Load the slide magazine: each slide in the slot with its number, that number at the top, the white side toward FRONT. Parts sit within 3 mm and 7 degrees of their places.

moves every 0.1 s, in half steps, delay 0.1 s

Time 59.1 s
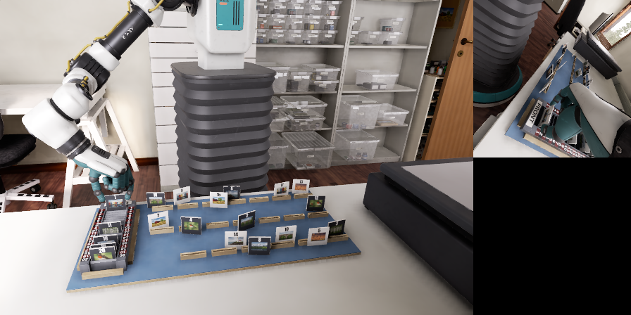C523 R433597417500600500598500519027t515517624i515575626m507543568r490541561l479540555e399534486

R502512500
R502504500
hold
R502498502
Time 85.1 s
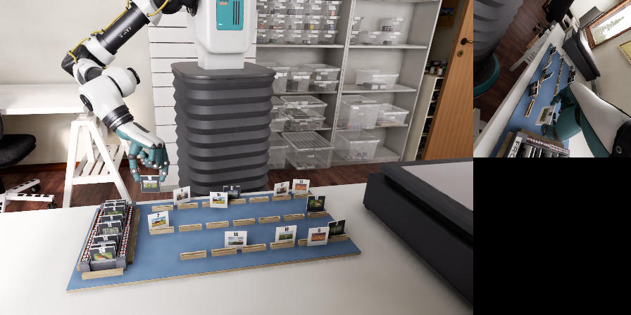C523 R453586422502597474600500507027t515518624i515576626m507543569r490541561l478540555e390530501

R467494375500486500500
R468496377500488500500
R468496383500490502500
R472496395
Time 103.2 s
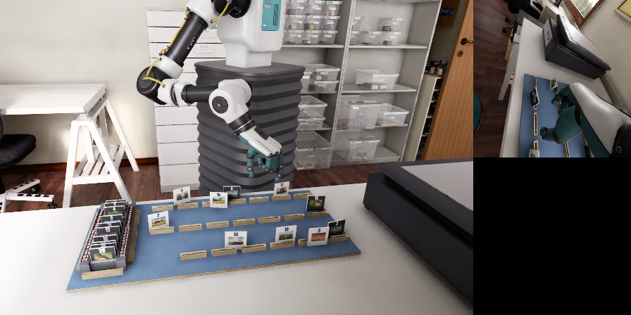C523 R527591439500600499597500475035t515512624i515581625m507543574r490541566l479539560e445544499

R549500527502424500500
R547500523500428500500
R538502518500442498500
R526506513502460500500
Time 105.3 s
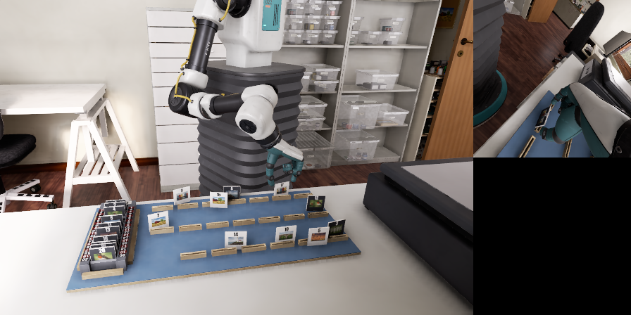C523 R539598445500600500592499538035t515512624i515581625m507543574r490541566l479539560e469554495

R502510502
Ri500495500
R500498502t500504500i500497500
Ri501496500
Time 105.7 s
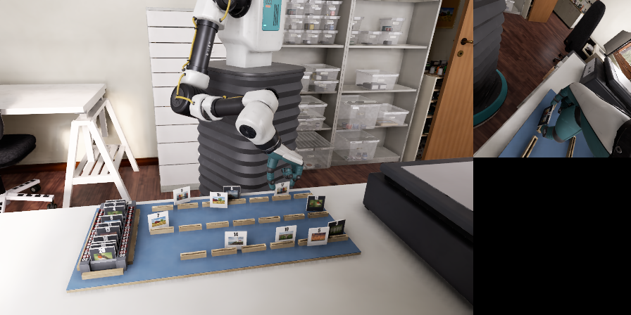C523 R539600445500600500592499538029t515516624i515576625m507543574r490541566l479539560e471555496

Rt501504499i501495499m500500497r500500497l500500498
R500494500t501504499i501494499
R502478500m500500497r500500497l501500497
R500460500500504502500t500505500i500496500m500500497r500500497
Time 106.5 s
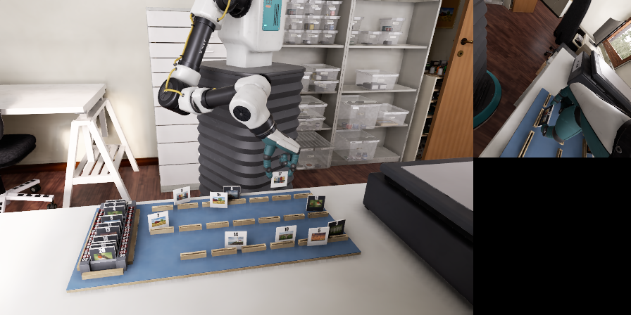C523 R536590442500600500598500519027t515517625i515575626m507543569r490541561l478540555e462551493

R459480475500570500500
R459484475500568500500
R461488474500568500500
R461492472500566500500
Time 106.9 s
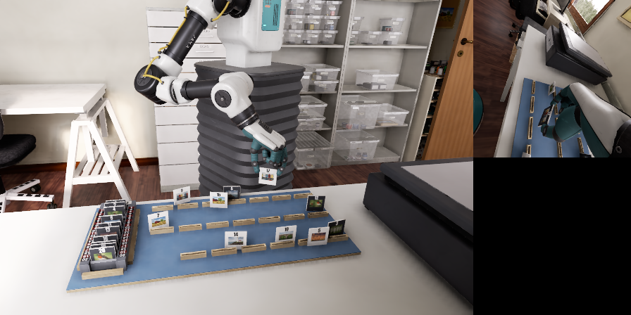C523 R527586437500600500595500470027t515517625i515575626m507543569r490541561l478540555e445542495

R459494473500568500500
R454494471500568500500
R452494469500570502500
R450496466500574502500
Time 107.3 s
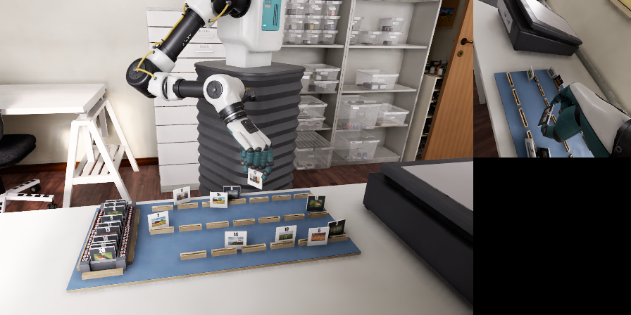C523 R517585431501600500570500429027t515517625i515575626m507543569r490541561l478540555e438538498

R443498462500580502500
R437498457500584502500
R430498452500588502500
R426500448500590502500
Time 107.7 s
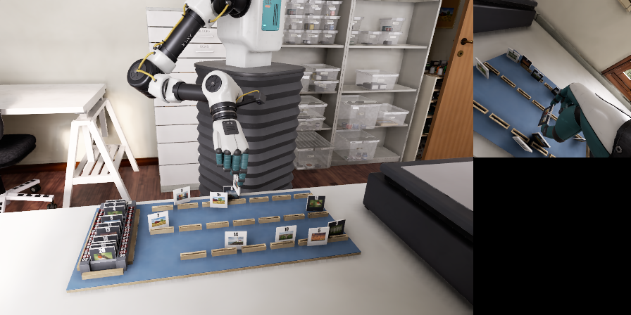C523 R505584423501600500520500402027t515517625i515575626m507543569r490541561l478540555e438539500

R419500445500592502500
R415498443500592502500
R406498438500592502500
R400498433500590502500
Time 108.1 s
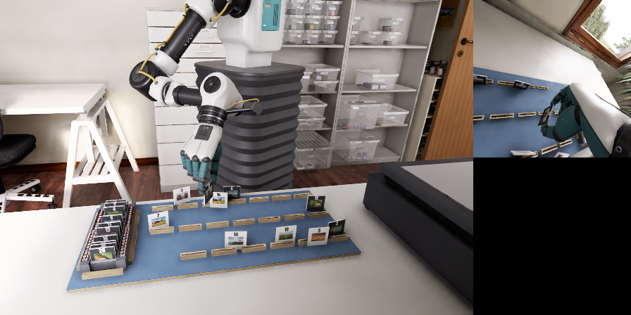C523 R488585411501600500457500410027t515517625i515575626m507543569r490541561l478540555e442540494

R393498430500586502500
R391498428500578502500
R391496428502568502500
R391496430502560500500
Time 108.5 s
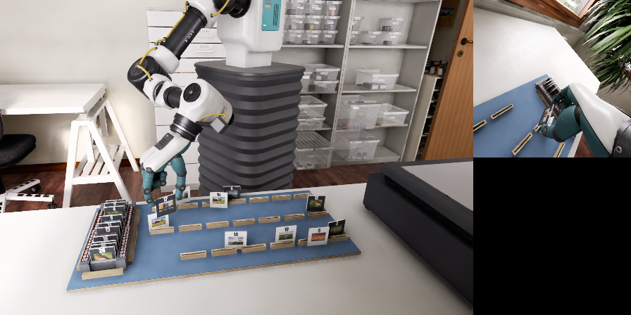C523 R465585396500600499415500448027t515517625i515575626m507543569r490541561l478540555e445535481

R396496434500548500500
R409498442500536502500
R433498459500522502500
R459500477500512500500
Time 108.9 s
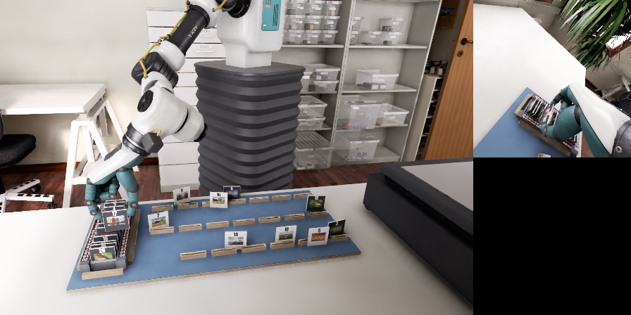C523 R444585382500600500403500478027t515517625i515575626m507543569r490541561l478540555e452531470

R481502492
R492504501
R498504504
R499502506
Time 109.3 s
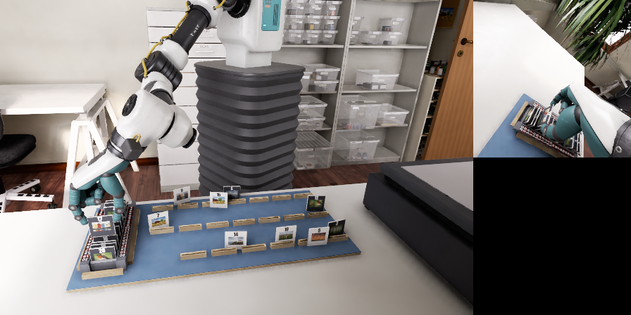C523 R440586380500600500402500481027t515517625i515575626m507543569r490541561l478540555e455531466

R500500504
hold
hold
hold
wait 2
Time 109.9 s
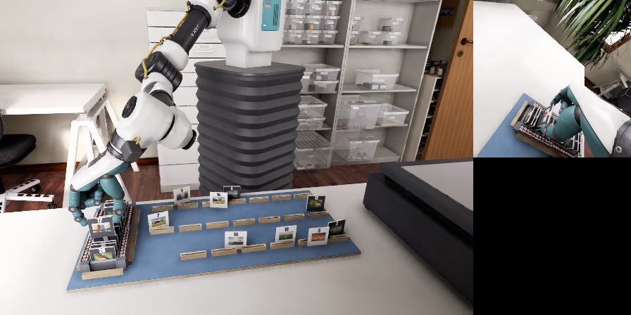C523 R440587380500600500402500481027t515517625i515575626m507543569r490541561l478540555e455531467

R501496506
hold
R500494504
hold
hold
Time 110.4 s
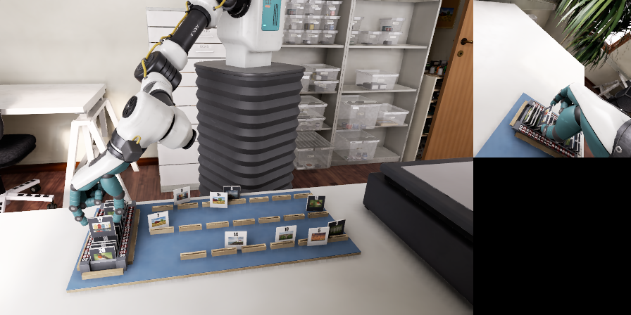C523 R440587381500600500402500481027t515517625i515575626m507543569r490541561l478540555e454531467

R502496502
R502504502
R500520504
R500532504
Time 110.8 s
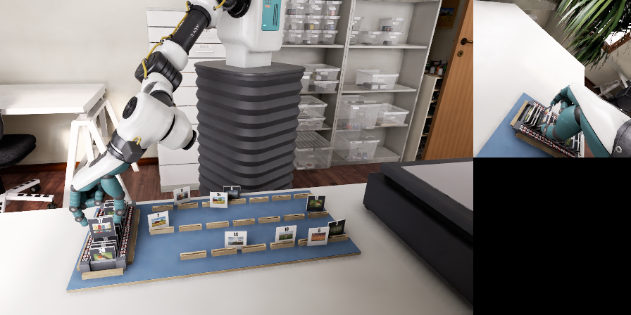C523 R440588380500600500402500481027t515517625i515575626m507543569r490541561l478540555e455531467

R502536504
R502536504
R500534504
R500526502
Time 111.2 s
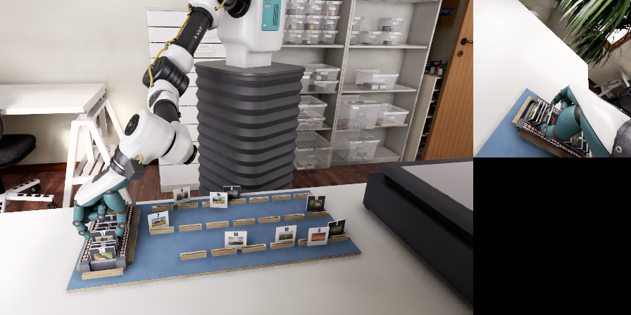C523 R440596381501600500402501481027t515517625i515575626m507543569r490541561l478540555e459534467

R500518502
R502506502
hold
hold
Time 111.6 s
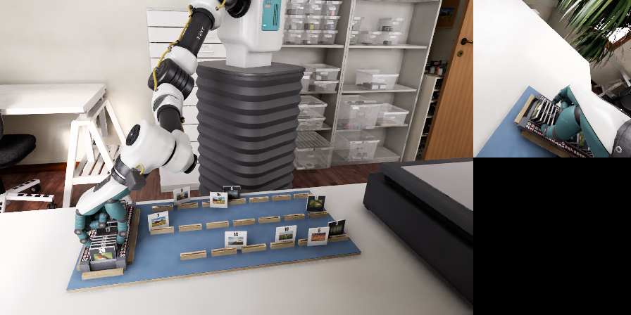C523 R440600381500600500402500481027t515517625i515575626m507543569r490541561l478540555e463535466

R500498504
hold
hold
hold
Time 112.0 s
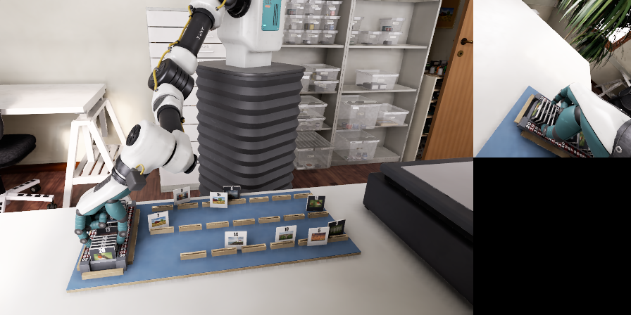C523 R440600381500600500402500481027t515517625i515575626m507543569r490541561l478540555e463535467

R500496502t499502500i500498500
R500494502t500499500i500499500
R500490502t500498500i500502500
R500486504t500496500i500504500
R502472504t500495500i500507500m500500501r500500501l500500501
R507460505500496500500t500497500i500505500m500500503r500500502l500500502
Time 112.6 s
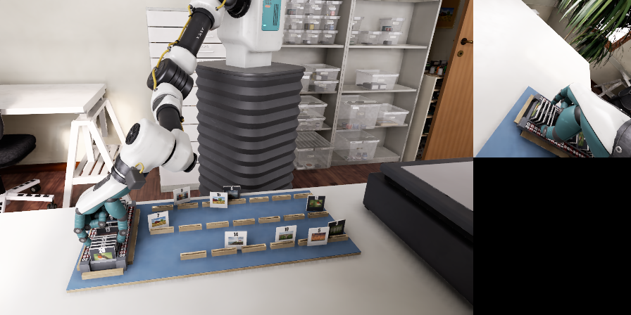C523 R440599381500600500402500481030t515515625i515577626m507543569r490541561l478540555e462535467

R534462514500474502500i500502500m500500504r500500504l501499503
R566474529504452502500m500500504r500499503
R597484541506432503500r500500502l500500502
R614488547506418503500r500500502l500500501
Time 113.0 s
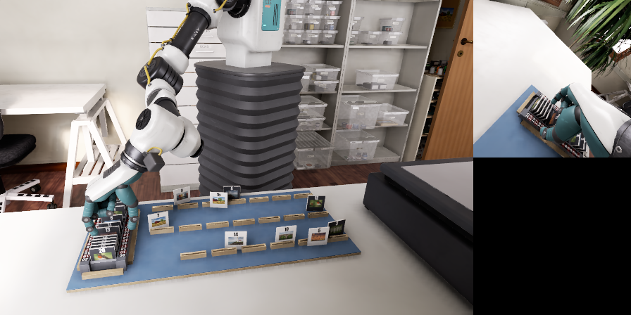C523 R447593383499600501407500464036t515512625i515582626m507543573r490540564l479539558e453535472

R623494552506412503500l500500501
R625494552507410505500
R625496552505412506500
R625498550503412506500
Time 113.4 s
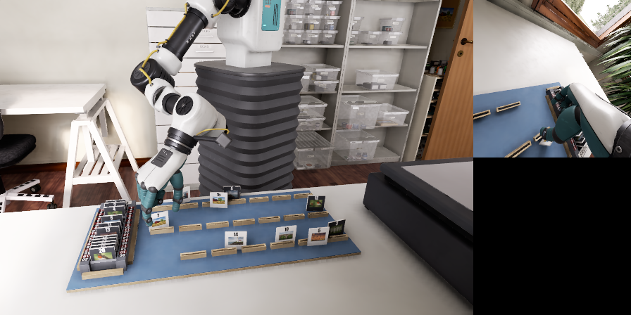C523 R471591394494600504444500417036t515512625i515581626m507543574r490540566l479539559e447538483

R620498548503414506500
R616498547501418506500
R610498546499422506500
R606498544499424506500
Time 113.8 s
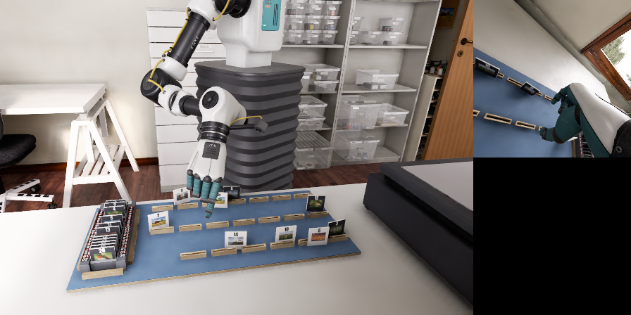C523 R495591404488599500501500400036t515512625i515581626m507543574r490540566l479539560e451546493

R599498541498428504500
R595498539498432504500
R593498540496434504500
R593498538496434504500
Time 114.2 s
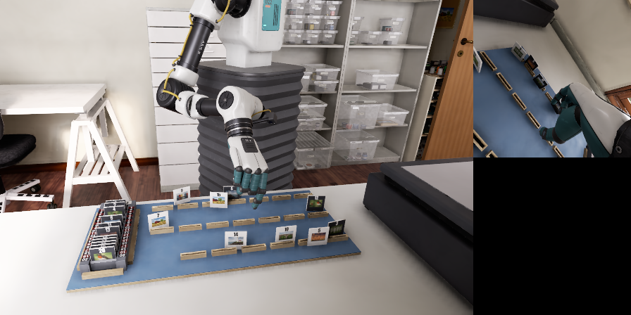C523 R515591412485599492551500414036t515512625i515581626m507543574r490540566l479539560e461553499

R589498538496434502500
R589498540496434502500
R591498540496434502500
R591498540494432503500
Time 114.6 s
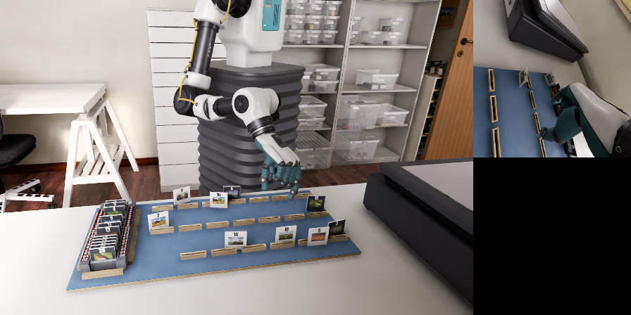C523 R534591420489598482585500447036t515512625i515581626m507543574r490540566l479539560e473558503

R587498538494434501500
R583500537494438501500
R566504529496452500500
R542508519498468500500
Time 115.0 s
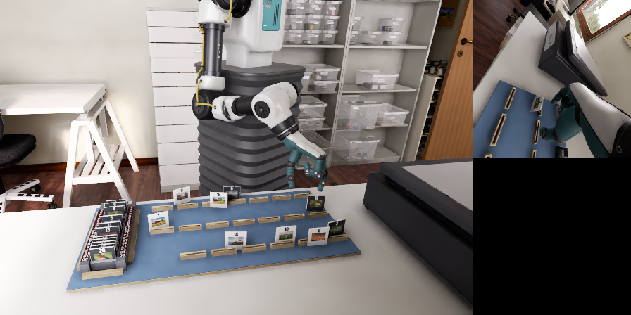C523 R553591427498597475600500491036t515512625i515581626m507543574r490540566l479539560e488560504

R521508508500484500500
R510506499
R504504498
R502502500
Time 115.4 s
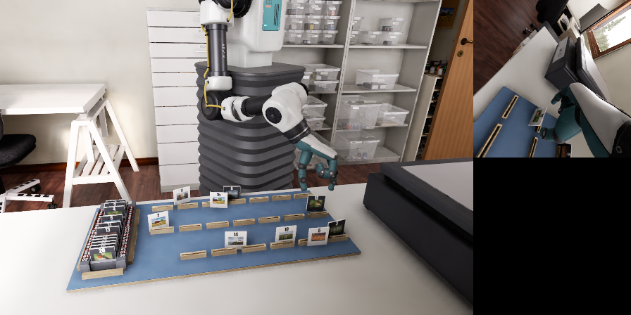C523 R559593429501597474600500506036t515512625i515581626m507543574r490540566l479539560e493560503

R502500500
hold
hold
hold
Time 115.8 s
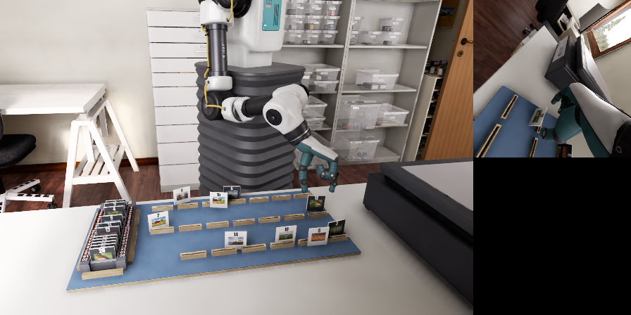C523 R559594429501597474600500505036t515512625i515581626m507543574r490540566l479539560e493560503

hold
hold
R500498502
hold
R500498500
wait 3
R500514502
R500528502
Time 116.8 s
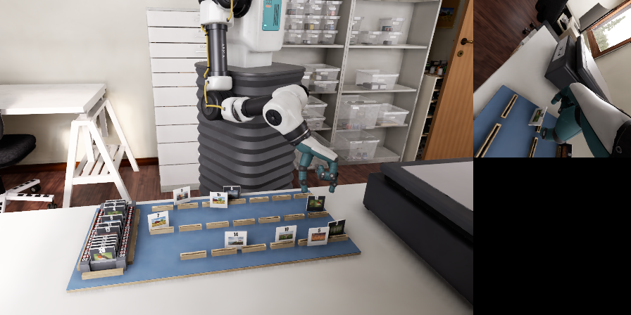C523 R559594428501597474600500505036t515512625i515581626m507543574r490540566l479539560e493559502

R500532504
R500522502t500505500i500495500
R500510502
Ri500495500
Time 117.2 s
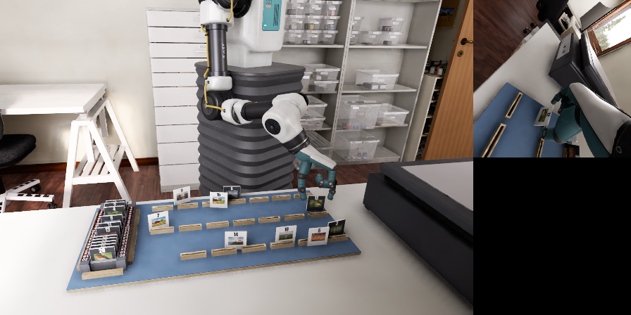C523 R559600429501597474600500505034t515513625i515580626m507543574r490540566l479539560e493560503

Rt500504500i500496500
Ri500495499r500500499
Rt501504499i501495499m500500498r500500497l500500498
R500494502t501505499i501494499m500500497
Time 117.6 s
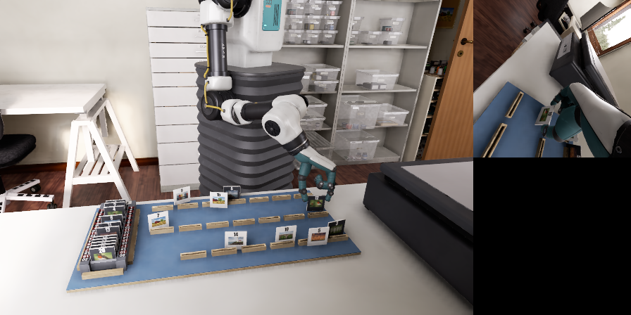C523 R559601429501597474600500505028t515516625i515575625m507543574r490540566l479539559e493560503

R500478502m500500497r500500497l501500497
R496458500m500500497r500500497
R477440489500496500500r500501498l500501498
R451432477500492500500
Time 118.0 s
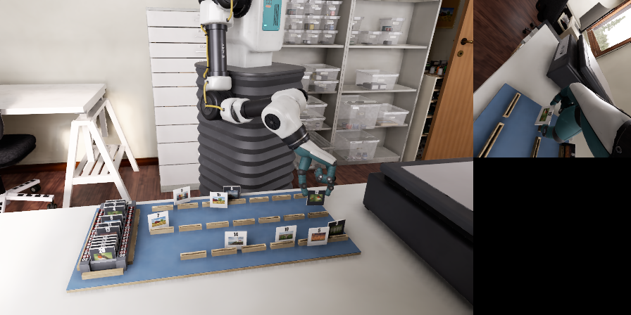C523 R558595428502597474600500506027t515517624i515575625m507543570r490540562l479539556e493560503

R419444463500486500500
R394464452500482500500
R381480445500482500500
R377488444500480500500
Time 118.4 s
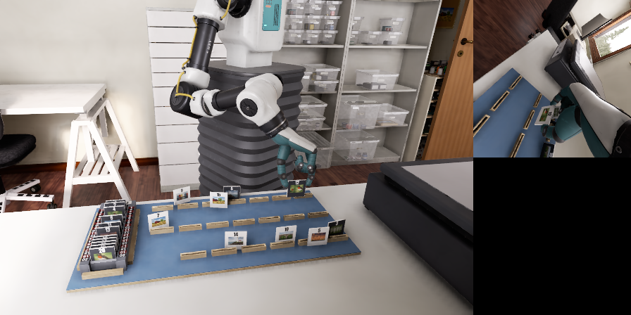C523 R540586420504597474599500516027t515517624i515575625m507543569r490541561l478540555e471553489

R379494444502480500500
R379496444502480500500
R379496444500482500500
R379496444500482500500
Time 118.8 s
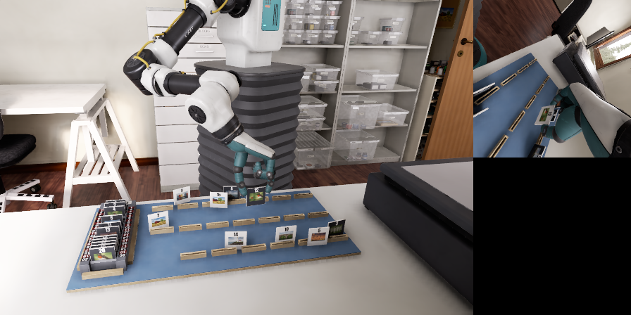C523 R515585408508597476595500530027t515517624i515575625m507543569r490541561l478540555e445530475

R385496447500482500500
R398496451500482500500
R426496466500486500500
R454496481500492500500
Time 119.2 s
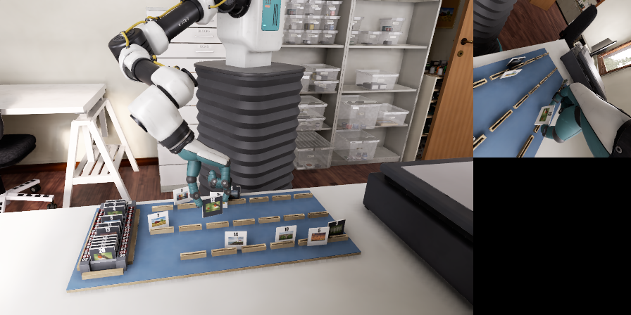C523 R492585396511597476591500541027t515517624i515575625m507543569r490541561l478540555e439517468

R477496493
hold
hold
hold
hold
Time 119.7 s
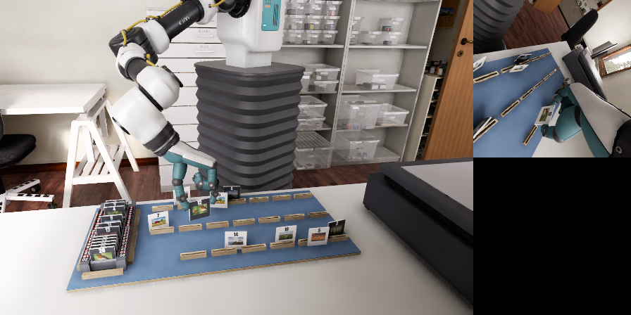C523 R487585395511597477590500543027t515517624i515575625m507543569r490541561l478540555e440516466

B500499499
B502495490
B506486473
B509477455
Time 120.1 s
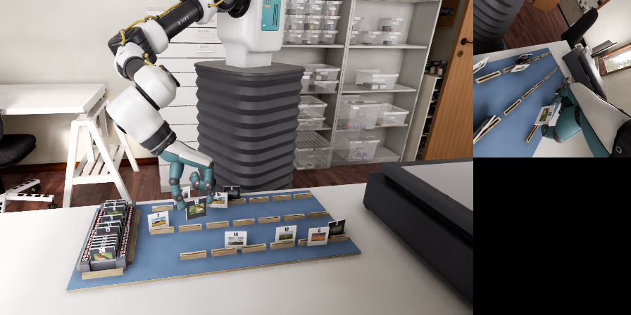C523 R483584395511597476591500541027t515517624i515575625m507543569r490541561l478540555e439516466

B511471444
B512469441
B511471445
Rt499505500m500501499r499500499 B509477456
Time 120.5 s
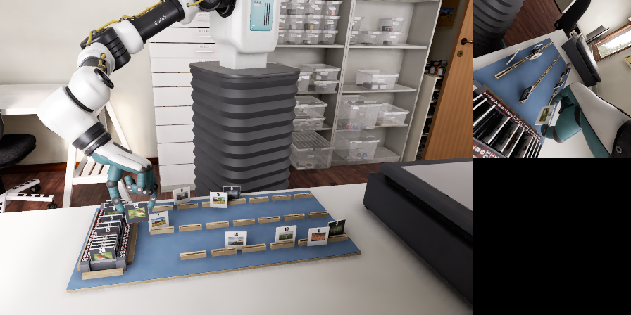C523 R450586391507597475597500526027t515517624i515575625m507543569r490541561l478540555e421516469

B506487473
hold
hold
hold
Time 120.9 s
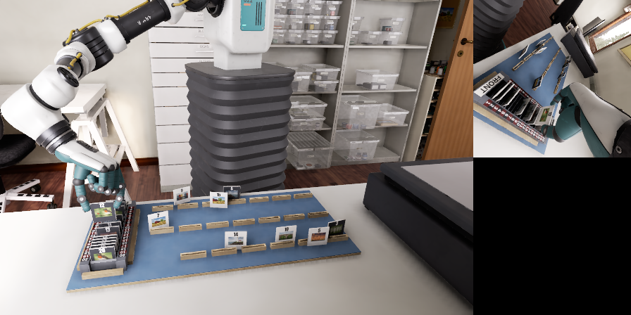C523 R438585392505597475598500519028t514517625i515574625m507544568r490541561l478540555e410515473

hold
hold
hold
hold
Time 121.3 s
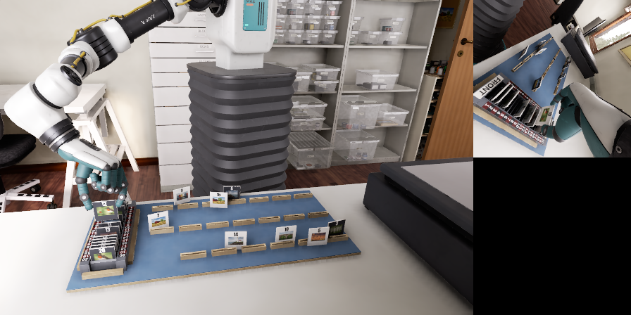C523 R438585392505597475598500519028t514517625i515574625m507544568r490541561l478540555e411516473

hold
hold
hold
hold
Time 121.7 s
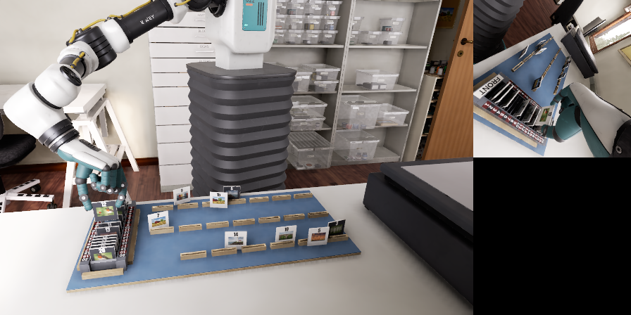C523 R438585392505597475598500519028t514517625i515574625m507544568r490541561l478540555e411516473

Rt501505499
hold
hold
R502506504
R502516504
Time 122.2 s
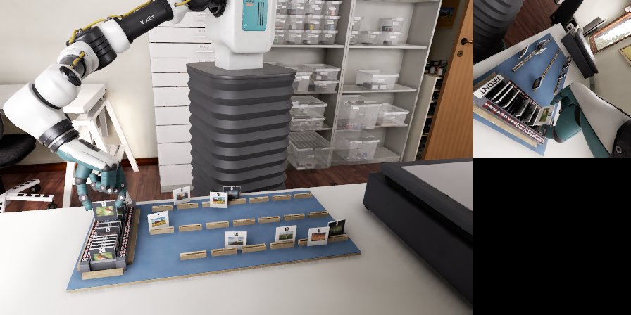C523 R438585392505597475598500519028t515517624i515574625m507544568r490541561l478540555e411516473

R502524504500502500500
R502526502
R502532502
R502534502
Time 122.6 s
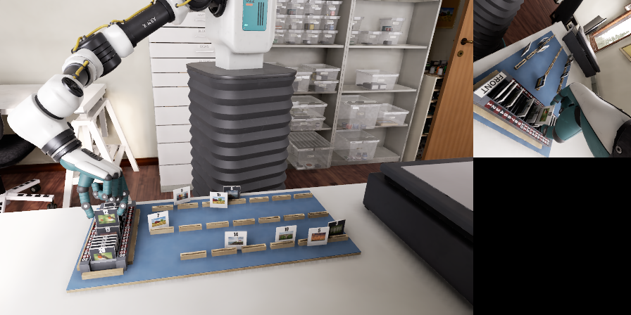C523 R438591392505597475598500519028t515517624i515574625m507544568r490541561l478540555e413520473

R502534502
R502532504
R502522502
R500514502
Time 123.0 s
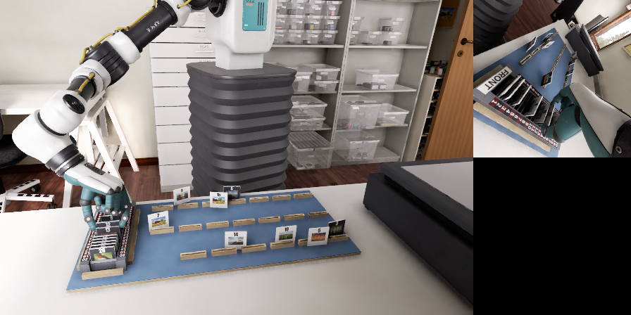C523 R438599392505597475598500518028t515517624i515574625m507544568r490541561l478540555e418525472

hold
hold
hold
hold
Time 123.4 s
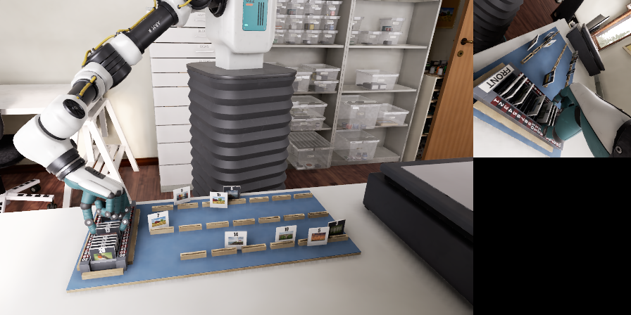C523 R438600392505597475598500519028t515517624i515574625m507544568r490541561l478540555e420527471

hold
R502496502t501502500i500498500
R502494502t500499500i500499500
R502490502t500498500i500502500
R502486502t500496500i500504500
R502474502t500496500i500505500
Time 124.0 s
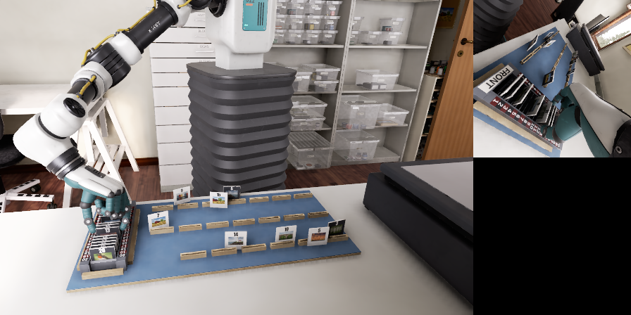C523 R438599392505597475598500519030t515515624i515576625m507544568r490541561l478540555e419526472

R507464507t500497500i500504500m500500502r500500501l500500501
R535462528504500502500t500499500m500499504r500500502l500499502
R573468554508502501500m500499504r500500503l501499503
R599480571510502503500i500501500m500500503
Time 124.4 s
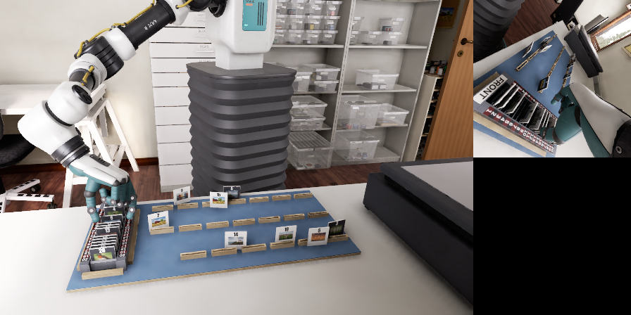C523 R443593395504597476598500518035t515512624i515580625m507544571r490541562l478540557e414522474

R605488574512502501500m500500502r500500502
R607494574512504501500r500500502l500500501
R605496574512506501500l500500501
R605498574512506501500m500500501
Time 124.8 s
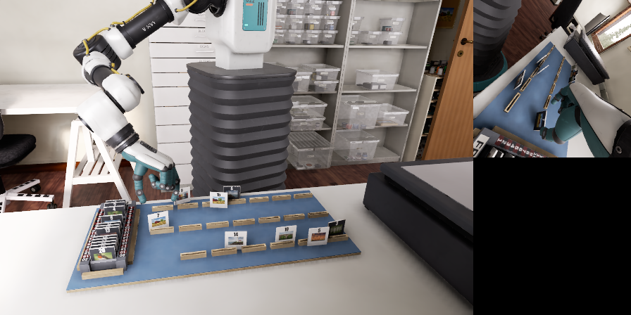C523 R464591411502599484599500516035t515512624i515581625m507543573r490541565l478539559e410522481

R607496576512506501500r500499501
R607496576512508501500
R603498573512508503500
R599498569512508501500
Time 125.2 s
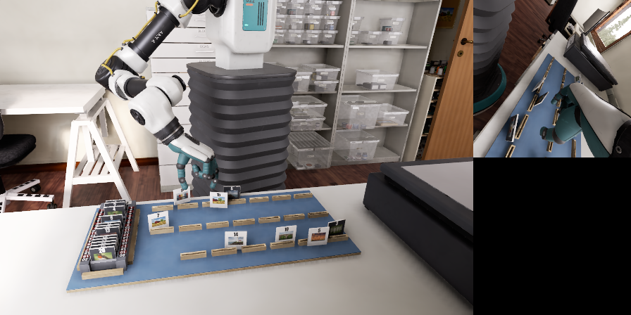C523 R486591427501600493599500511035t515512624i515581625m507543574r490540566l478539559e418537491

R589498560510508501500
R566504545508508501500
R541508527
R521508512502502500500
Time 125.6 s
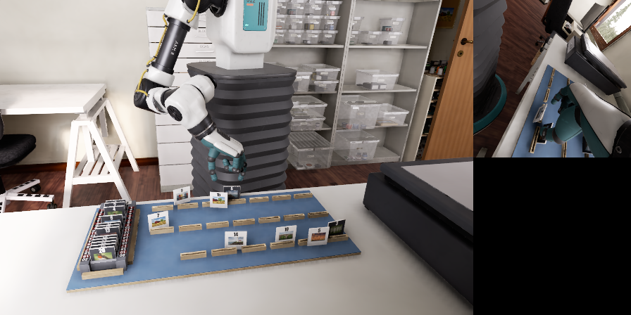C523 R502592438500600499600500505035t515512624i515581625m507543574r490540566l478539559e440553503

R512508503
R506506497
R504504498
hold
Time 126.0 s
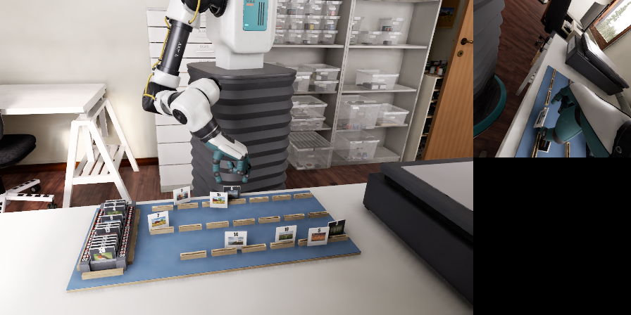C523 R504594439500600500600500505035t515512624i515581625m507543574r490540566l478539559e445556505

hold
hold
R502514500
R504528500
R504530502
